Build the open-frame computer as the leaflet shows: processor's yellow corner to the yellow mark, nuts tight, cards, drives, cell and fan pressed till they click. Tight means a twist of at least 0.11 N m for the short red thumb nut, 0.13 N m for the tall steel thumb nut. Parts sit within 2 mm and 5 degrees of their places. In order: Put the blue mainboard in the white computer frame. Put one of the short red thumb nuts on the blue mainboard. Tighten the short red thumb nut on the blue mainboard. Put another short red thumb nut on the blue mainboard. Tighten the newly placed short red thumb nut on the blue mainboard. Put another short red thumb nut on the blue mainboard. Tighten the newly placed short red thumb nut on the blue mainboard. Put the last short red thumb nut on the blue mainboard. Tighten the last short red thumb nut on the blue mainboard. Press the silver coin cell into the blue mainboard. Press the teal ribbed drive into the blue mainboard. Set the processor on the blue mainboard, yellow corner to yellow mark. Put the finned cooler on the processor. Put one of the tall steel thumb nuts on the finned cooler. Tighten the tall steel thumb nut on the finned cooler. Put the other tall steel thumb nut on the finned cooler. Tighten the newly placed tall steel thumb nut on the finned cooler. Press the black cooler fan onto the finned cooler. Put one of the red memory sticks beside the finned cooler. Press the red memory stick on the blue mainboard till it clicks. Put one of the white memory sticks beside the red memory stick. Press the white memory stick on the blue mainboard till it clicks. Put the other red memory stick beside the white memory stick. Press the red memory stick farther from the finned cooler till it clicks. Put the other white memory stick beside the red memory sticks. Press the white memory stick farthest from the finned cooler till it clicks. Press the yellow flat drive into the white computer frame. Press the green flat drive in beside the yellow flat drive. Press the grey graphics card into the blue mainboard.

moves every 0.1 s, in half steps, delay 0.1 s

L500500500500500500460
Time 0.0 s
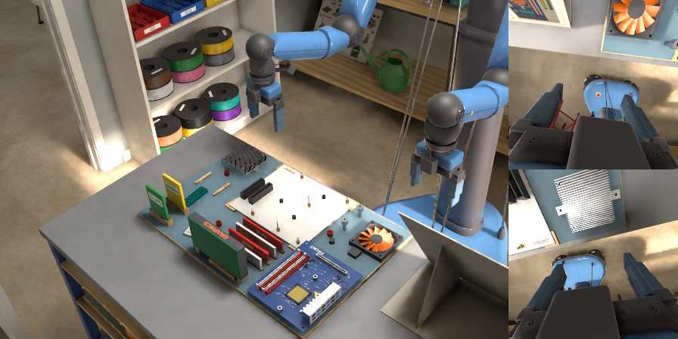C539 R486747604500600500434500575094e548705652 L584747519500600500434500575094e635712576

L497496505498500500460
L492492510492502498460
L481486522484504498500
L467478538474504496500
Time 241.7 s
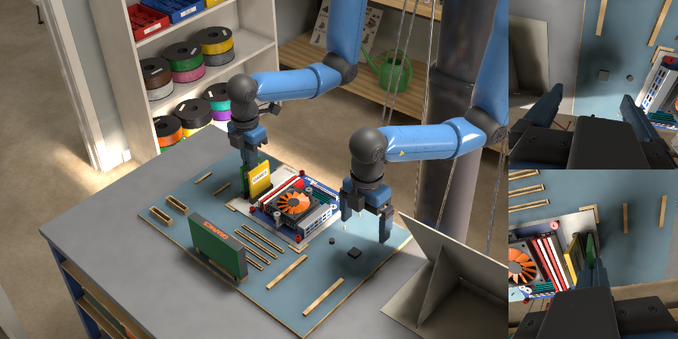C539 R475749557500600500429500571006e537707604 L540747494500600500430500571094e610707529

R500520500
R500520500
hold
hold
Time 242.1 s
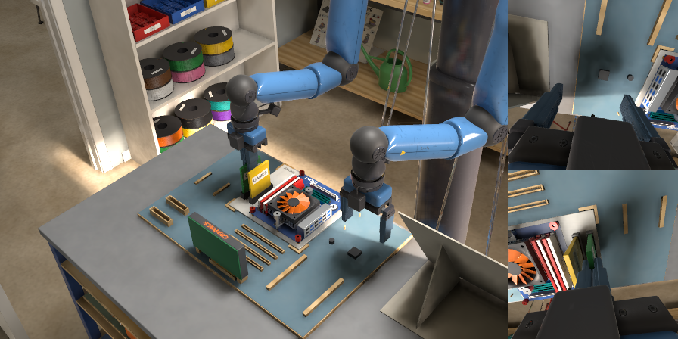C539 R475749557500600500429500571006e537707604 L541747494500600500430500571094e610706529

R500508500
R500496500
R502494500
hold
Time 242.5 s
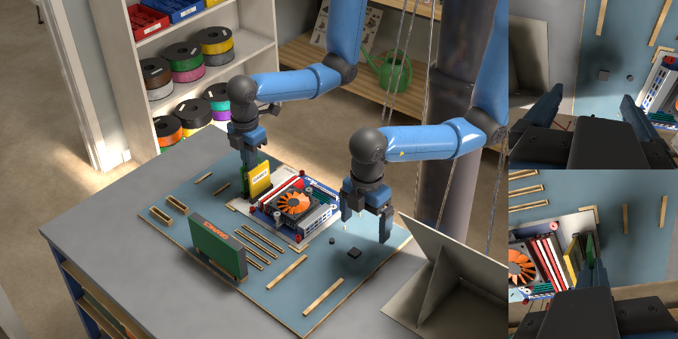C539 R475749557500600500429500571006e537707604 L540747494500600500430500571094e610707529

hold
hold
R500496500 L492488500497506505460
R500498500500500500510 L480476498494512509460
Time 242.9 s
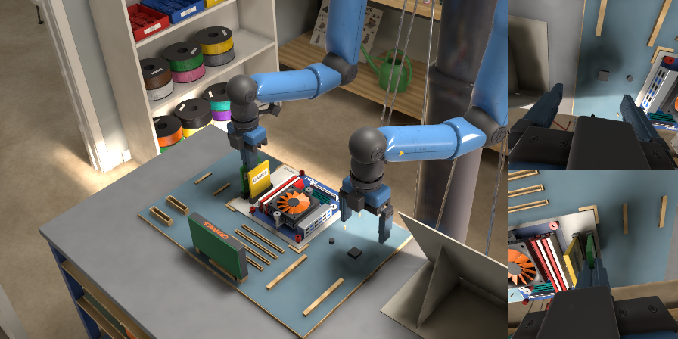C539 R475749557500600500429500571006e537707604 L540747494500600500430500571094e610707528

R500498500500500500509 L462456498493524511460
L442438495493534511500
L428428494492540510500
L422422493492544510460
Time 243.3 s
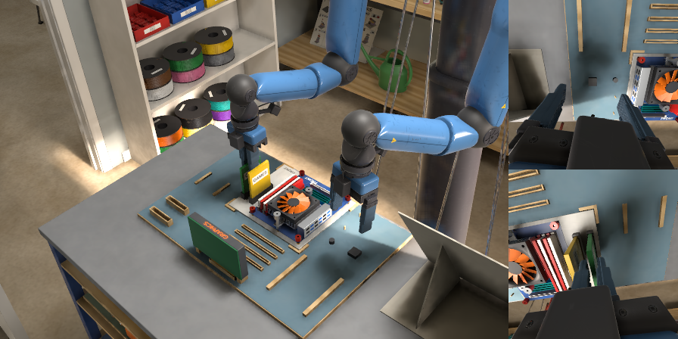C539 R475749557500600500429500571015e537707604 L530736493491599495446499584077e605706527

L420420492490546510468
L419420494488548508500
R502500500 L419422494488548508500
R502498500 L417422494488546510500
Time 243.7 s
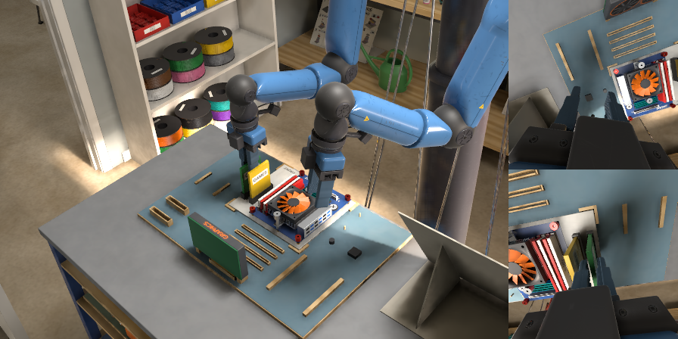C539 R475749557500600500429500571015e537707604 L512718492482598492480504598038e590701522

R502486500 L418424492486546507500
R498470502 L415426493487548505500
R485452503497500505500 L413428493487550501500
R470442506494500509500 L412430493488550497500
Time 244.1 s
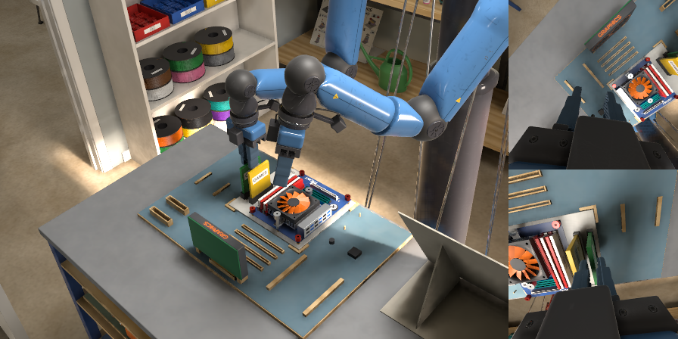C539 R475746557500600500429500571015e537707604 L495704490475596491511512599038e573691518

R442444510494500509500 L412432493490550492500
R415452514494502509500 L412434493492550488500
R402458515496502509500 L417440494495546487500
R400458517498500508500 L426446494495542485500
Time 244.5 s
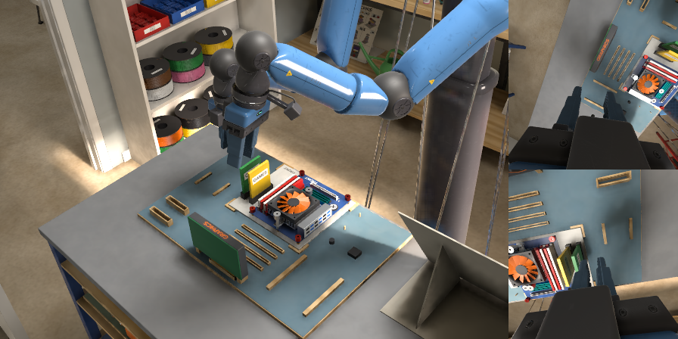C539 R460733560492600495430498571015e530706601 L473687489479597494552517584038e554673513

R400456517500500508500 L446460496497532487500
R400454517501500506500 L468476497500518490500
R402454517 L488490499501508494500
R404454515502500500500
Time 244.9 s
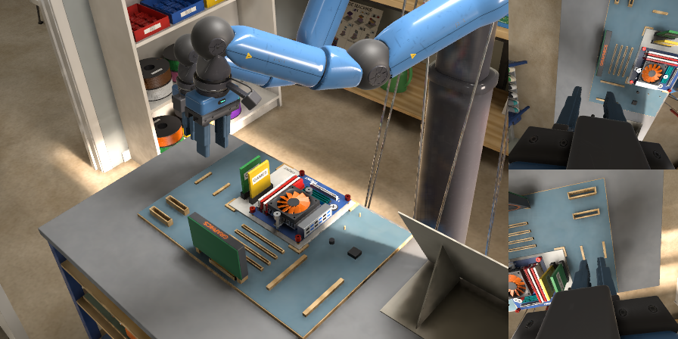C539 R437723563488599494430495571015e513700596 L463680488488599496570512571038e542653511

R402456515503500497500 L502500500500500500500
R400456517504500493500
R402460517506500491500
R411466515506500491500
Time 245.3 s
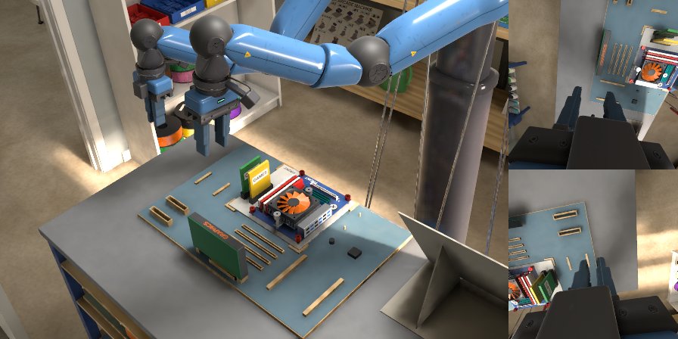C539 R416714567492600497429497571015e493688593 L463680488488599496570511570038e541651511

R436474510504500491500
R462482506502500490500
R485490503
hold
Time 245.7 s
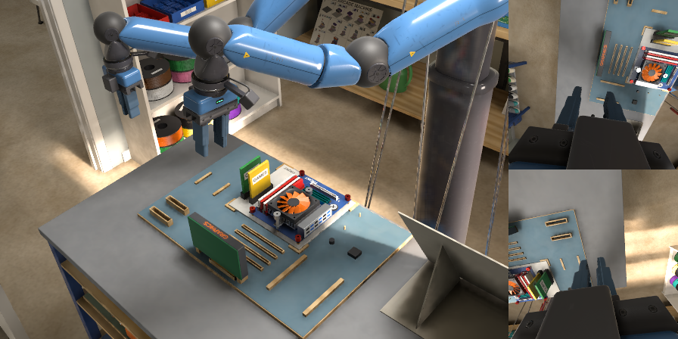C539 R403709569500600500429500571015e477673591 L463680488488599496570511570038e541651511

hold
hold
hold
hold
R498502500
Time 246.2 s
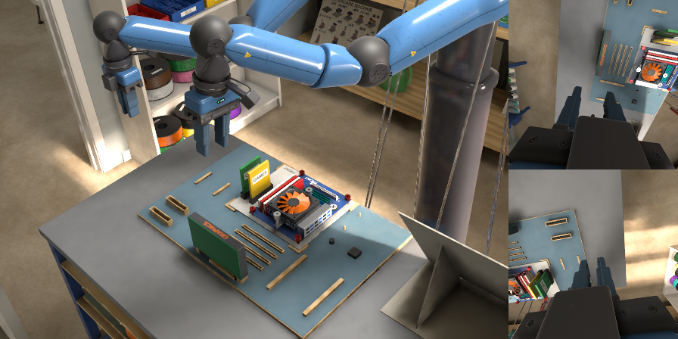C539 R403709569500600500429500571015e477672591 L463680488488599496570511570038e541651511

hold
hold
hold
R500500500 L500502500
R500508500e500508498 L500508500e500508500
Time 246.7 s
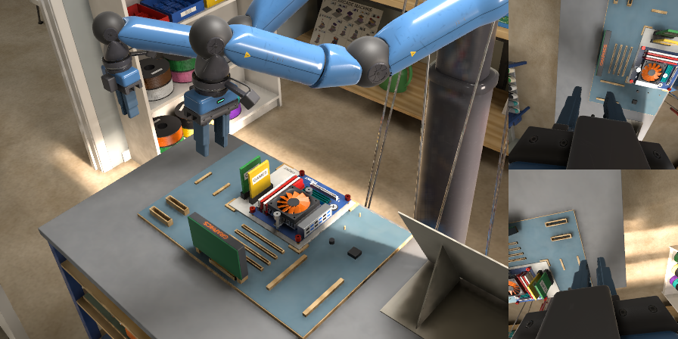C539 R403709569500600500429500571015e477672591 L463680488488599496570511570038e541651511

R500518500e500520500 L502518500e500520500
R500528500e500530500 L502528500e500530500
R500536500e500536500 L500536500e500536500
R500544500e502540500 L500542500e500540500
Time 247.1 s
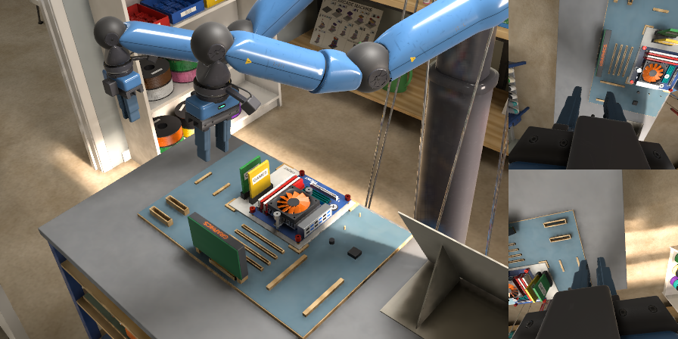C539 R403713569500600500429500571015e477676591 L463684488488599496570511570038e542655511

R502550500e502544500 L500550500e502544500
R502544500e502542500 L500546500e502544500
R500538500e500540500 L502540500e500542500
R500540500e500540500 L502540500e500542500
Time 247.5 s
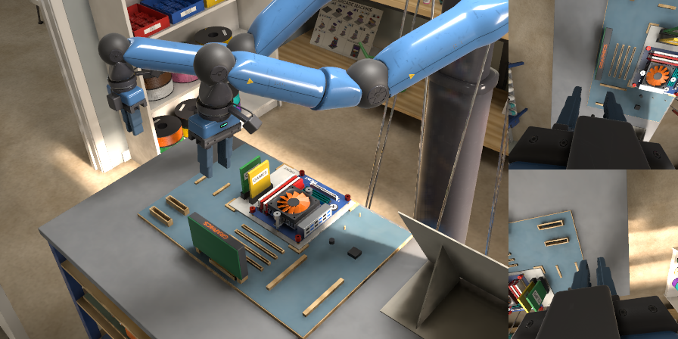C539 R403724569500600500429500571015e477685591 L463694488488599496570511570038e542664511

R502540500e500540500 L500540500e500540500
R502538500e500540500 L500538500e500538500
R500536500e500538500 L500536500e500538500
R500536500e498538500 L502536500e500538500
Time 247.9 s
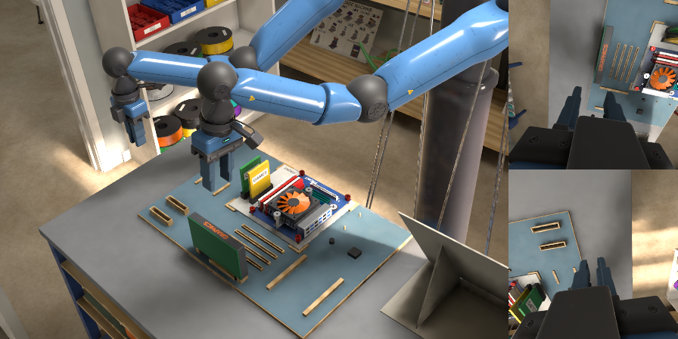C539 R403732569500600500429500571015e477694591 L463703488488599496570511570038e542673511

R500538500e500538500 L502538500e500540500
R500538500e500540500 L500538500e500540500
R502540500e500542500 L500540500e500540500
R500538500e500540500 L500538500e500540500
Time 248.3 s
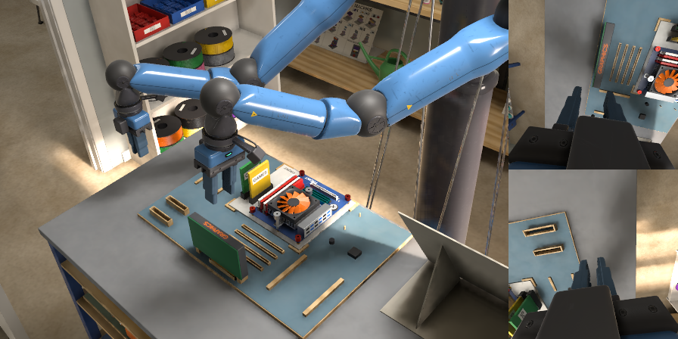C539 R403741569500600500429500571015e477703591 L463712488488599496570511570038e542682511

R500540500e500540500 L500540500e500540500
R500540500e500540500 L502540500e500542500
R502540500e500540500 L502540500e500542500
R502538500e500540500 L500538500e500540500
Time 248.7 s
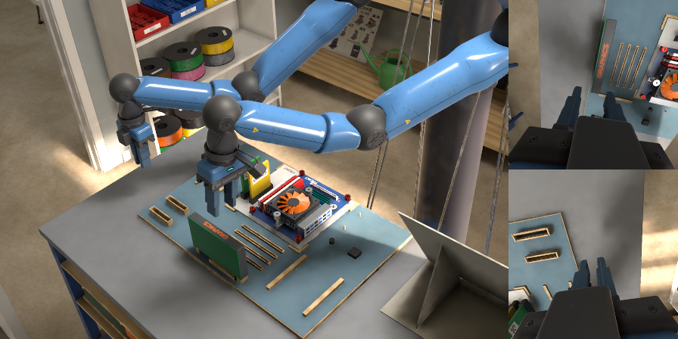C539 R403750569500600500429500571015e477712591 L463721488488599496570511570038e542691511

R502538500e500540500 L500540500e500540500
R500536500e500538500 L500536502e500538500
R500538500e500538500 L502536502e500538500
R500538500e500538500 L502536500e500538500
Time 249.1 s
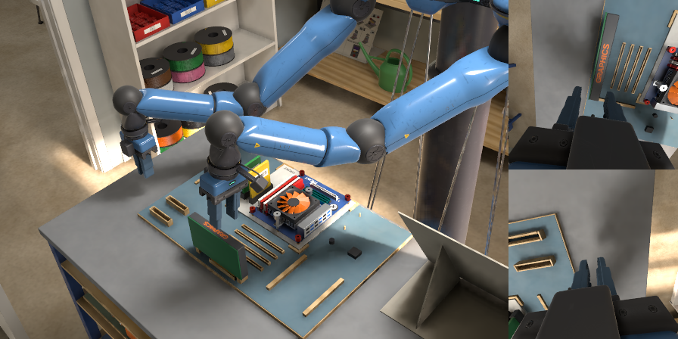C539 R403759569500600500429500571015e477720591 L463730488488599496570511570038e542700511

R500538500e500538500 L500538500e500540500
R500532500e498538500 L500534500e498536500
R502524500e498536500 L500526500e498532500
R502514500e498524500 L500514500e498522500
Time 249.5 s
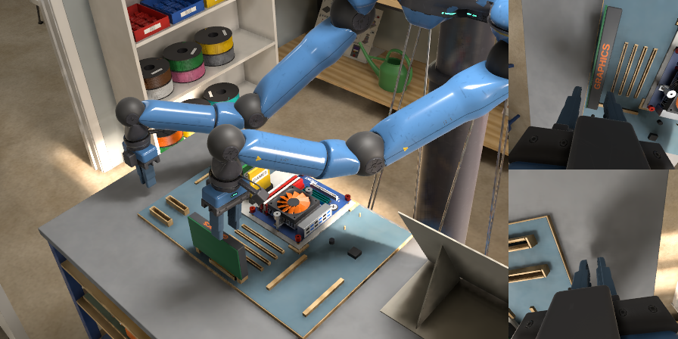C539 R403766569500600500429500571015e477729591 L463737488488599496570511570038e542708511

R500506500 L502504500
hold
hold
hold
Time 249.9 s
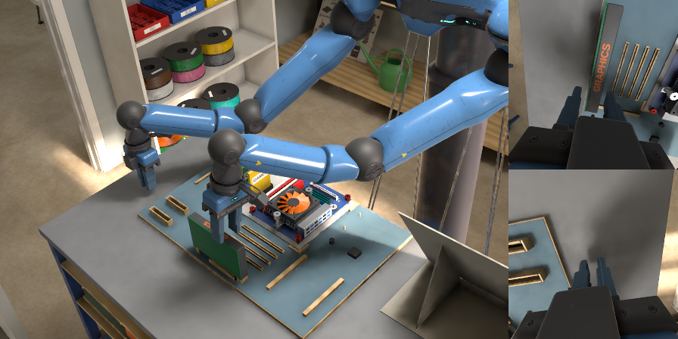C539 R403769569500600500429500571015e477732591 L463739488488599496570511570038e541711511

hold
L495504505501500496500
L492506510502500492500
L486508515505500487500
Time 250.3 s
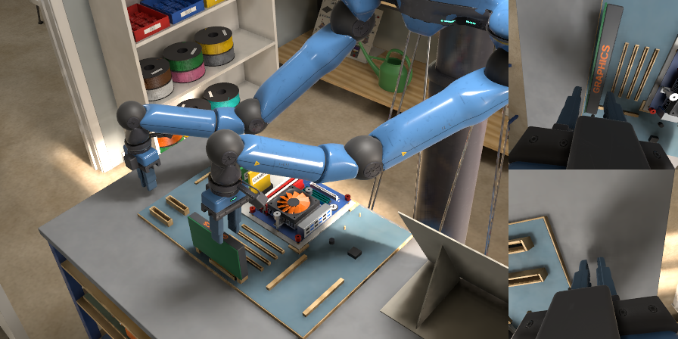C539 R403769569500600500429500571015e477732591 L462740489490599497570510570038e541710511

L483514519505500485500
L486522515503500488500
L494530509501500494500
L499530504
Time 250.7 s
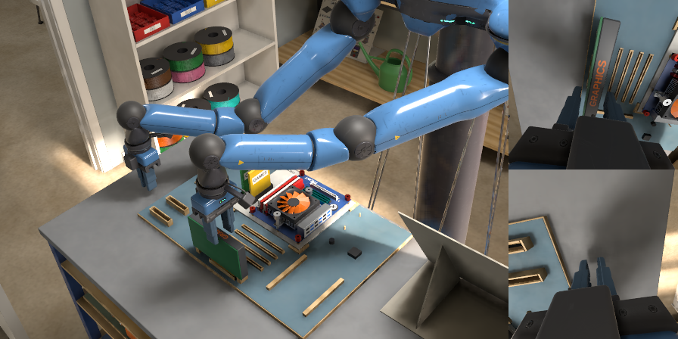C539 R403769569500600500429500571015e477732591 L459744492500600499571501571038e536697512

L500526500
L500516500500500500500
hold
hold
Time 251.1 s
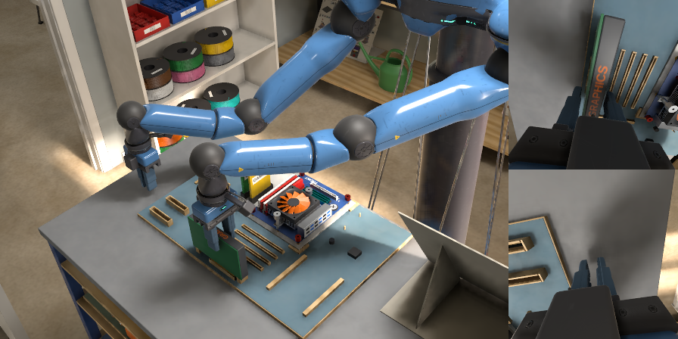C539 R403769569500600500429500571015e477732591 L459749492500600500571500571038e536697512

L500498500500500500476
hold
hold
hold
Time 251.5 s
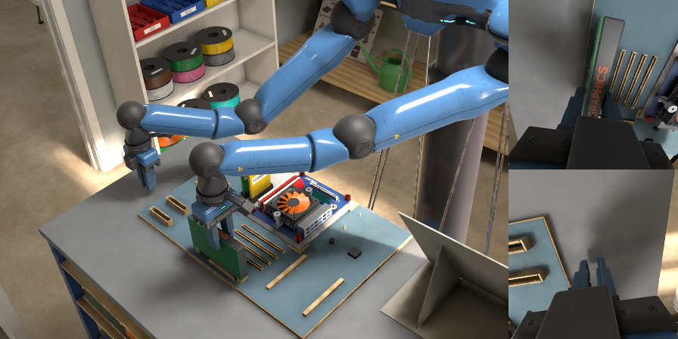C539 R403769569500600500429500571015e477732591 L459749492500600500571500571031e536696512

hold
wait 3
R500496500 L502498500
R500490500e500490500 L502490500e500492500
R502480500e500480500 L500480500e500478500
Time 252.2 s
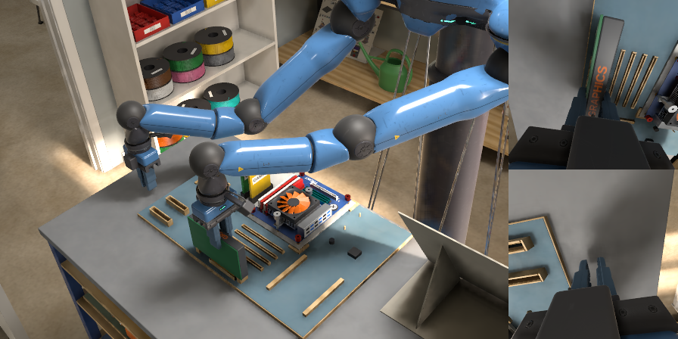C539 R403769569500600500429500571015e477732591 L459749492500600500571500571023e536697512

R502470500e500470500 L500466500e500466500
R502460502e500464500 L502456502e500462500
R502452502e498458500 L502446502e500458500
R502448500e498456500 L502444500e500456500
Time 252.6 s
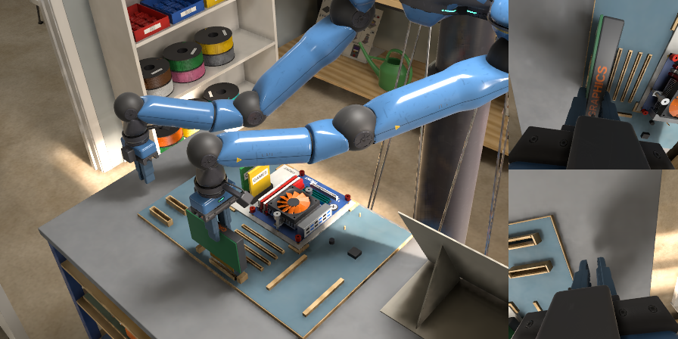C539 R403761569500600500429500571015e477726591 L459741492500600500571500571023e536690512

R502452500e500456498 L500448500e500456498
R502454500e500458500 L500452500e500456498
R502456500e500458500 L502454500e500458500
R500456500e500458500 L502454500e500458500
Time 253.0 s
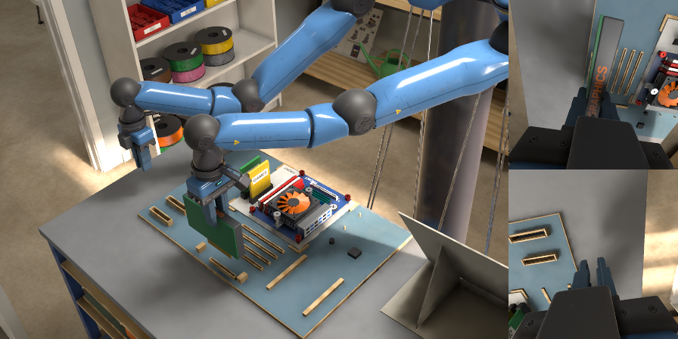C539 R403751569500600500429500571015e477716591 L459731492500600500571500571023e536681512

R500460500e500460500 L500458502e500460500
R502462500e500462500 L500460502e500462500
R502460500e500462500 L502458500e500462500
R502460500e500460500 L502458500e500462498
